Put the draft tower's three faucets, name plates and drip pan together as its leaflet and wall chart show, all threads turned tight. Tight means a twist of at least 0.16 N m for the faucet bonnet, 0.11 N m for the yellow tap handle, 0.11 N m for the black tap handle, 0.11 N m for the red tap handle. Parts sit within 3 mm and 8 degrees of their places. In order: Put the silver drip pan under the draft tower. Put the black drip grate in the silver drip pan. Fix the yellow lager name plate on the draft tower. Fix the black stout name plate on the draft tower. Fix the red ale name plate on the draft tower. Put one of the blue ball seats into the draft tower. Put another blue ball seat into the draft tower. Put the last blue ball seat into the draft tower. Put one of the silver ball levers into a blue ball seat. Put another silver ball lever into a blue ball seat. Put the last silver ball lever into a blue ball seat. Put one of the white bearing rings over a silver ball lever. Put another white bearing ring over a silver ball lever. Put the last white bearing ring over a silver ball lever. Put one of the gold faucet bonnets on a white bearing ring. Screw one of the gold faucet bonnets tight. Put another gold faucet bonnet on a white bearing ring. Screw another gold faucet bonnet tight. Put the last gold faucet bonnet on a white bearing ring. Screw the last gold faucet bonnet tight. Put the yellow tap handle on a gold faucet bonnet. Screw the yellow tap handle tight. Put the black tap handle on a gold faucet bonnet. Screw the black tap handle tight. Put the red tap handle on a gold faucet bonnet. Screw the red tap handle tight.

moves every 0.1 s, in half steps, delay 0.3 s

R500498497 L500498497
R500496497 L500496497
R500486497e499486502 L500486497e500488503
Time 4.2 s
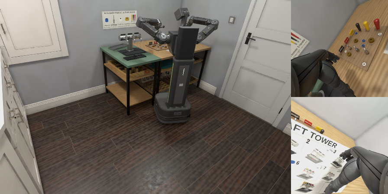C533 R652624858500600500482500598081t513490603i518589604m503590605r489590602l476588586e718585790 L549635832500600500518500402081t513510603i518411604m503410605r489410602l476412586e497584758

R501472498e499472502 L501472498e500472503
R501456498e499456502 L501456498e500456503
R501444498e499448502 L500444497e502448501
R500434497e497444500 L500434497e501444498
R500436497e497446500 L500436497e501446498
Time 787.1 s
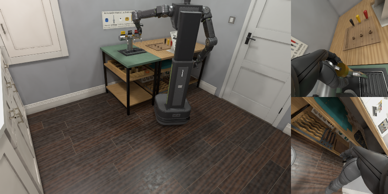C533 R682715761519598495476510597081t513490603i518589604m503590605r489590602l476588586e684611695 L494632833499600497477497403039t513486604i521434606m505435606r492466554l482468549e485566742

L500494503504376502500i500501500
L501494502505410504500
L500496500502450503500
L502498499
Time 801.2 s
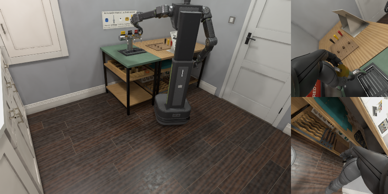C533 R682715761519598495476510597081t513490603i518589604m503590605r489590602l476588586e684611695 L495632834501600501421501439031t512482604i520439605m504440605r492464547l482465543e489571751

Lt501503500i500497500m500497500
Li500499500
L502498499500480500500m500499500r500500502l500501501
L499498498500436503500m501500500r500501505l500502504e476474455
L500498497500398503500r500501504l500501503
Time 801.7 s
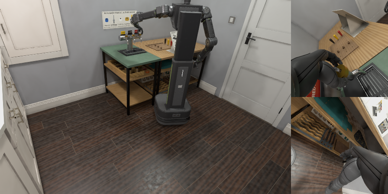C533 R682715761519598495476510597081t513490603i518589604m503590605r489590602l476588586e684611695 L495632834500600500421500439038t513486604i520435605m504435605r492465547l482465543e489571751

L502496496500384500500l501501504
L506496495503386498500r500500502l501501503
L506496498504390499500l500500501
L507496500504390499500r500500502l500500501
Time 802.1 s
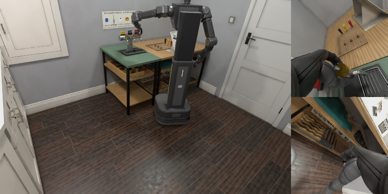C533 R682715761519598495476510597081t513490603i518589604m503590605r489590602l476588586e684611695 L494633833498600498449498414039t513486604i520435606m505435605r492466551l482466546e487568746

L504496502504384499500l500500501
L500496503504372502500r500500502
L500494503504380502500m500501500
L501494502504418502500
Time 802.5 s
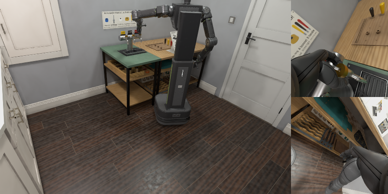C533 R682715761519598495476510597081t513490603i518589604m503590605r489590602l476588586e684611695 L495633833500600498520498402039t513486604i520435606m505435605r492466554l482467549e485565741

hold
L502498499501486502500l500500501
hold
hold
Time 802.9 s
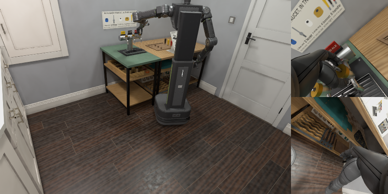C533 R682715761519598495476510597081t513490603i518589604m503590605r489590602l476588586e684611695 L495632834501600500566500425038t513486604i520435605m505435605r492466555l482467549e487569745

Lt500498500i500502500m500502500
Lt500495500i500505500m500505500
Li500505500m500505500
Lt500496500i500506500m500505500
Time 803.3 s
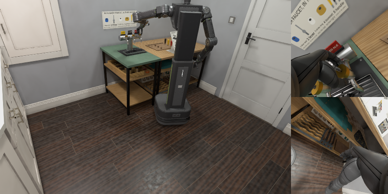C533 R682715761519598495476510597081t513490603i518589604m503590605r489590602l476588586e684611695 L494632834500600501568501427038t513486604i520436605m505436605r492466555l482467550e487570746

Lt500498500i500502500m500501500
Lt501487497i499507498m500506498r499500499l500500499
Lt502477494i499511497m500510496r500500497l500500498
Lt502473491i498514496m500512495l501500498
Ll501500498
Lt503474491i498515496m499513495r500500498l501500498
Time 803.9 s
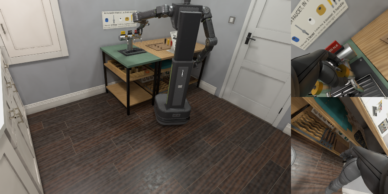C533 R682715761519598495476510597081t513490603i518589604m503590605r489590602l476588586e684611695 L494632834500600501568500427030t513482604i520440605m505440605r492466555l482467550e487570746

L502496499500502500500r500500498l500500498
L502498499498538501500r500500498l500500498
L502498499498582501500
L502498496499614498500r499500498l500500498
L502498496499622498500
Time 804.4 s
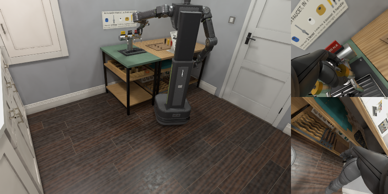C533 R682715761519598495476510597081t513490603i518589604m503590605r489590602l476588586e684611695 L495632834500600501568500427028t513481604i520440605m505441605r492466551l483467547e487570746

L503498498502620499500t498475492r500499498l500499498
L503498498503616500500
L504498499504616499500t493476492i499518495m502512496r500499499
L506498498503624498500
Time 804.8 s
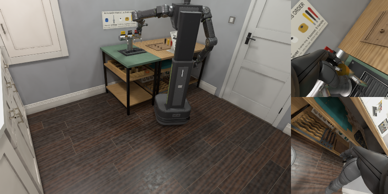C533 R682715761519598495476510597081t513490603i518589604m503590605r489590602l476588586e684611695 L494633833500600498520498402027t517480604i520438605m503441605r492467549l482467544e485566741

L510496497502630496500t492477492i499520495r499499499l500499499
L518496494502602496500
L522494489502560496500t505481493i499518496r500499499
Lt508485495r500499500
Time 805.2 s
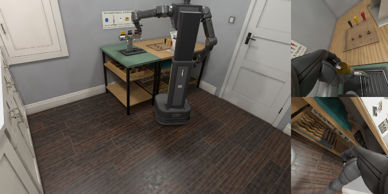C533 R682715761520598495476510597081t513490603i518589604m503590605r489590602l476588586e684611695 L493633834498600499455498411025t515478604i520436606m503444604r492465548l482466543e486567744

hold
Lt508481493i499519495m500506498
hold
Lt505489497i500511498m500503499
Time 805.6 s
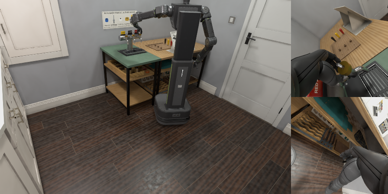C533 R682715762520598494476510596081t513490603i518589604m503590605r489590602l476588586e684611695 L492633836500600501422501437013t507471602i519439605m504451602r492464547l482465542e489571751

Lt501499500i501500500m501499500
Lt501500500i501499500m501498500
Lt501501500i500498500m501497500
Lt501502499m501498499
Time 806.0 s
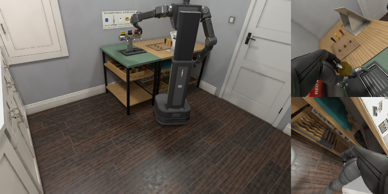C533 R682715762520598495476510596081t513490603i518589604m503590605r490590602l476588586e684611695 L493633836500600502422501438014t506472602i518439606m503452603r491464547l482465542e489571751

Lt501502500i500499500m501498499
Lt504510501i501495499m502491500r500500501l500501501
Lt507512502i501494499m503489500r500500503l500502504
Lt508511502i501497500m503487501r500503504l500501503
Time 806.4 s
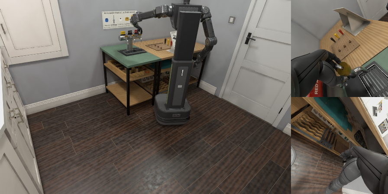C533 R682715761520598495476510597081t513490603i518589604m503590605r489590602l476588586e684611695 L493632835500600501422501438022t505475602i519435606m502446604r491464547l482465542e489571751

Lt504504501i501501500m503491501r500502505l500500504
L500502500498480501500i500504500m501498501r500500503l501501503
L495504504498436501500i500505500m500502501r500500503l501501503
L497502500498398501500m500504500l501501502
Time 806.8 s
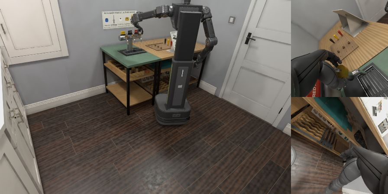C533 R682715761519598495476510597081t513490603i518589604m503590605r489590602l476588586e684611695 L495632833500600501421500439043t513487604i520431605m505433605r492466551l481466546e489571751

L501496494500382500500r500500502
L506494495504382499500m500501500l500500501
L509494498504386499500r500500501
L507496500504388499500
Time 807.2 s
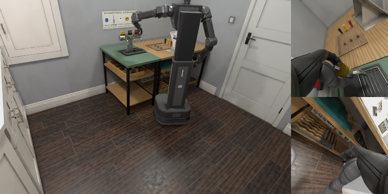C533 R682715761519598495476510597081t513490603i518589604m503590605r489590602l476588586e684611695 L494633834498600498450497414039t513486604i520435605m506435605r492466554l482467549e487569746

L504496502504404499500
L500494503506436501500
hold
L502496499
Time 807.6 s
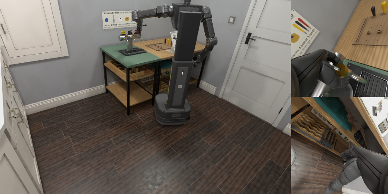C533 R682715761519598495476510597081t513490603i518589604m503590605r489590602l476588586e684611695 L495633833500600498520498402039t513486604i520435606m505435605r492466555l482467550e485566741

hold
hold
Lt500498500i500503500m500503500
Lt500495500i500505500m500505500
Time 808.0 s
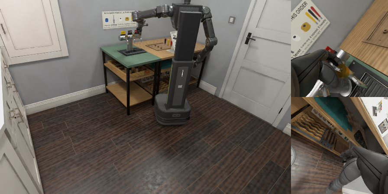C533 R682715761519598495476510597081t513490603i518589604m503590605r489590602l476588586e684611695 L494632834500600500533500406039t513486604i520435606m505435605r492466555l482467550e485567741

Li500506500m500505500
Lt500496500i500501500m500505500
Li500503499m500502499
Lt501487497i499508498m500506498r500500498l500500499
Lt502477493i499513497m499511496l501500498
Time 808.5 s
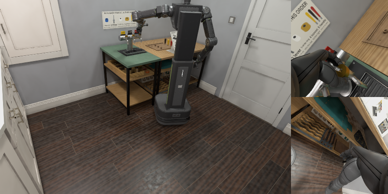C533 R682715761519598495476510597081t513490603i518589604m503590605r489590602l476588586e684611695 L494632834500600500533500406031t513482605i520439605m505440605r492466555l482467550e485567741

Lt502474491i498514496m499513495r500500497
Lt502474491i498516496m499514495l501500498
Lm500514495r500500498l501500498
L502498499500504500500t503475492r500500498l500500498
L502498496500534500500r500500498l500500498
L502498496499572498500
L503498498500580500500t502474491r500500498l500499498
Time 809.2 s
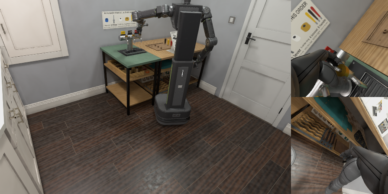C533 R682715761519598495476510597081t513490603i518589604m503590605r489590602l476588586e684611695 L495632834500600500533500406028t512481604i520440605m505440605r492466552l483467547e485567741

L503496498503556500500
L506496498503528500500t495475492m501512496r500499498
hold
Lt491475491m501510496l500499499
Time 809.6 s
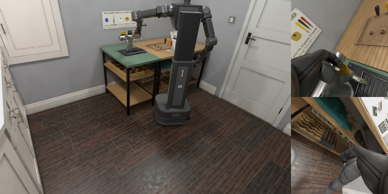C533 R682715761519598495476510597081t513490603i518589604m503590605r489590602l476588586e684611695 L494633834500600499504499400027t518480604i520439605m504442605r492466550l482467545e484565740

hold
Lt496482495i499513497m501508497r500499499
Lt497493499i500504499m501503499r500499500
Lt500501500i500499500m500499500r500500501l500501501
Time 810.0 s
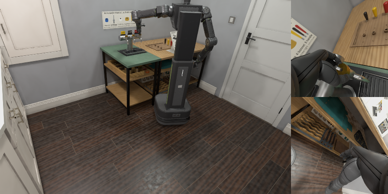C533 R682715761519598495476510597081t513490603i518589604m503590605r489590602l476588586e684611695 L494632834500600500493500400027t521480604i519439606m504443605r492465548l482465543e484565740

Lt499501500i500499500m500498500r500501501
Lt499502500i500498500m500498500
Lt500502500i500498500m500498500
Lt499506500i500495500m500495500r500500501l500500501
Lt496508500i500494500m501491500r500500503
Lt494506500i500497500m502493500l501501504
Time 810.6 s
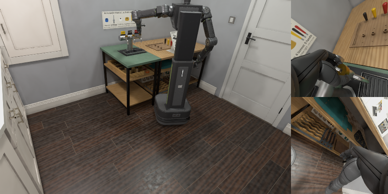C533 R682715761519598495476510597081t513490603i518589604m503590605r489590602l476588586e684611695 L494632834500600500492500400032t521482604i519437606m503439605r492466549l482466544e484565740

Lt494503500i501499500r500501503
Lm501500500r500501503
Lt498500500l500500502
L502496499
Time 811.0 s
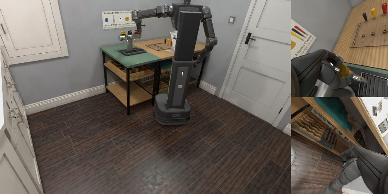C533 R682715761519598495476510597081t513490603i518589604m503590605r489590602l476588586e684611695 L495632834500600500492500400045t517489604i519431606m504432606r492466551l482467546e484565740

L502486499t499500500r500500501
L502472499l500500501
L502458499r500500501
L503450498
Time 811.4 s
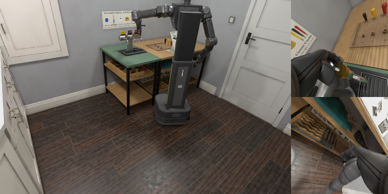C533 R682715761519598495476510597081t513490603i518589604m503590605r489590602l476588586e684611695 L494632834500600500492500400046t513490604i520431606m505431606r492467554l482467549e484565740

L503450498
L503454498
L502470499
L502484499
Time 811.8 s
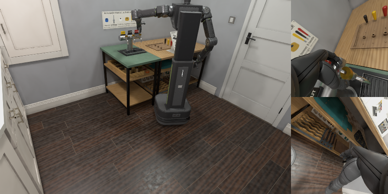C533 R682715761519598495476510597081t513490603i518589604m503590605r489590602l476588586e684611695 L494626834500600500492500400046t513490604i520431606m505431606r492467555l482468550e484563739

hold
hold
hold
L502490499500496500500t500498500i500501500m500501500
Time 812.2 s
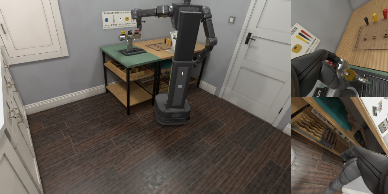C533 R682715761519598495476510597081t513490603i518589604m503590605r490590602l476588586e684611695 L494621834500600500492500400046t513490604i520431606m505431606r492467555l482468550e483561738

L502482499500492500500t500491499i499504499m500504499r499499500l500500499
L502480499500486500500t500498500i500502500m500502500l500499500
L503486498500482500500t500494499i500504499m500504499
L502492499500480500500t500502500i500501500m500501500r500500501l500500501
L502494499500482500500m500499500
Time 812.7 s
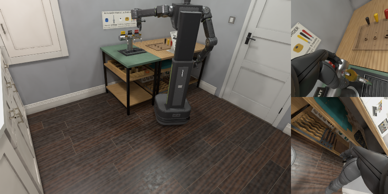C533 R682715761519598495476510597081t513490603i518589604m503590605r489590602l476588586e684611695 L494619834500600500494500400039t513486604i520434605m505434605r492466555l482467549e483561738

Lm500499501
Li500499500m500499500
hold
hold
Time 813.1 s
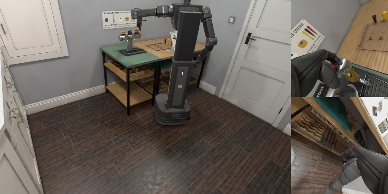C533 R682715761519598495476510597081t513490603i518589604m503590605r489590602l476588586e684611695 L494618834500600500505500400039t513486604i520435605m505435605r491466556l482467550e483561738

hold
hold
L503498498
L502500496
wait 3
B500499499
B502495490
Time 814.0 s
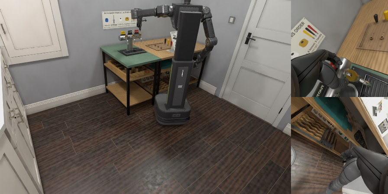C533 R682715761519598495476510597081t513490603i518589604m503590605r489590602l476588586e684611695 L494618833500600500506500400040t513487604i520434605m505434605r491466556l482467550e483561738

B504488473
B506480456
L511496504 B508475444
B509472439
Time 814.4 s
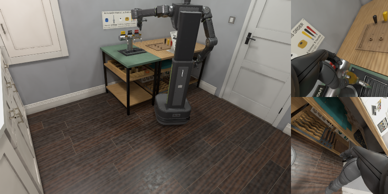C533 R684714760520598495478510597081t513490603i518589604m503590605r490590602l476588586e684611695 L498618836500600500504500400040t513487604i520434605m505434605r491466556l482467550e484561739

B508474442
B506479453
B504486469
B503494485
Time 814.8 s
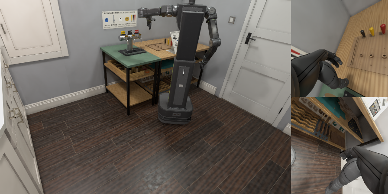C533 R702715752518598491494510599081t513490603i518589604m503590605r489590602l476588586e691611688 L532618858500600500487500401040t513487604i520434605m505434605r491466556l482467550e499561763

B506498486
B514497472
B523494455
B529493444
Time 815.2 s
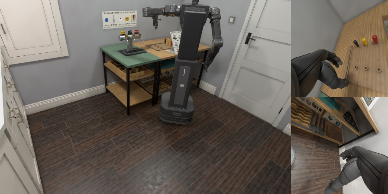C533 R710715747517598490502510600081t513490603i518589604m503590605r489590602l476588586e694611683 L549618866500600500480500402040t513487604i520434605m505434605r491466556l482467550e511561776

B531492440
B529492443
B523494454
B515497470
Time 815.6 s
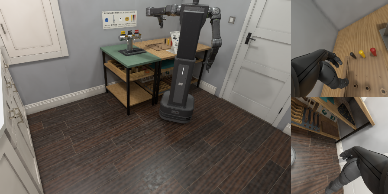C533 R717715745516598488516510598081t513490603i518589604m503590605r489590602l476588586e693611684 L574618886500600500466500406040t513487604i520434605m505434605r491466556l482467550e523561799

hold
hold
hold
hold
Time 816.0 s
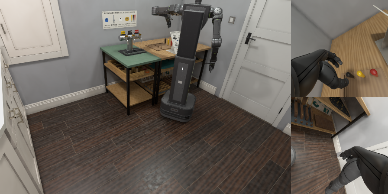C533 R724715742514598486528510596081t513490603i518589604m503590605r489590602l476588586e692611684 L598618900500600500455500411040t513487604i520434605m505434605r491466556l482467550e539560822

hold
hold
hold
hold
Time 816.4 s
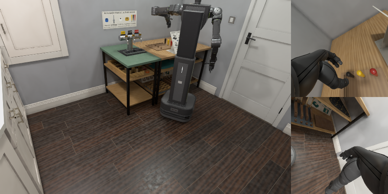C533 R723715742514598486528510596081t513490603i518589604m503590605r489590602l476588586e692611685 L597618899500600500455500411040t513487604i520434605m505434605r491466556l482467550e539561822

L503510499500492500500
L505528504500482500500
L510558513500472500500
L515582521500464500500
